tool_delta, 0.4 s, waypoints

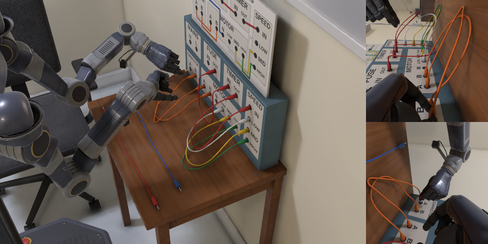R -71 962 1152, 74 59 33, -41 0 91, 11, tips 15 28 125, 16 65 125, 6 44 74, -10 40 66, -21 39 59. L -50 1041 1376, 77 62 15, -35 21 91, 1, tips 16 -35 124, 16 -58 126, 7 -45 63, -10 -43 56, -22 -42 50. Base. Camera 1120, -2 69 73, 100 3 0

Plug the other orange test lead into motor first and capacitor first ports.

R501500500500500500499t500500500i500500499m500500500r500500500l500500500 L497507508502502502499t499492498i502509497m500500501r500500500l500500500
